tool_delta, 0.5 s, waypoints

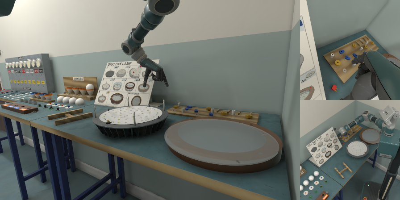R 24 109 881, 1 99 12, 99 1 -17, 70, tips 16 -11 123, 15 105 124, 6 43 74, -10 40 66, -22 40 59. Base. Camera 249, -1 21 98, 100 5 0

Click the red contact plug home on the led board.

R498495575501500498466t499526501i499476501m500501501r500500500l500500500 B500500500
